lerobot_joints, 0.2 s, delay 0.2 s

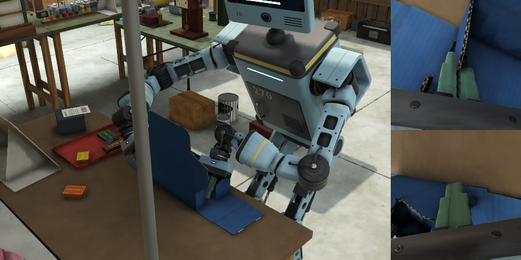R joints 90 43 -72 77 -70 55 -164, 608 -177 31, 16 70 -69, 8 -71 -70, 0. L joints 79 22 -71 109 15 -101 83, 545 99 34, 62 18 -76, 26 -96 -1, 2. Torso joints 400. Base. Camera 1366 1025 956, -57 -67 -48, -76 65 -2
{"right_j1.pos": 89.5, "right_j2.pos": 43.1, "right_j3.pos": -72.1, "right_j4.pos": 76.7, "right_j5.pos": -69.6, "right_j6.pos": 55.1, "right_j7.pos": -164.2, "right_grip.pos": 0, "left_j1.pos": 78.9, "left_j2.pos": 22.1, "left_j3.pos": -70.9, "left_j4.pos": 108.5, "left_j5.pos": 15.5, "left_j6.pos": -101.3, "left_j7.pos": 82.8, "left_grip.pos": 2, "t1.pos": 400.1, "forward.pos": 0.0, "left.pos": 0.0, "turn_left.pos": 0.0}

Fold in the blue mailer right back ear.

{"right_j1.pos": 97.8, "right_j2.pos": 44.0, "right_j3.pos": -85.2, "right_j4.pos": 101.9, "right_j5.pos": -107.9, "right_j6.pos": 51.8, "right_j7.pos": -127.4, "right_grip.pos": 0, "left_j1.pos": 78.2, "left_j2.pos": 22.2, "left_j3.pos": -71.5, "left_j4.pos": 107.8, "left_j5.pos": 15.2, "left_j6.pos": -100.0, "left_j7.pos": 83.0, "left_grip.pos": 0, "t1.pos": 399.7, "forward.pos": 0.0, "left.pos": 0.0, "turn_left.pos": 0.0}
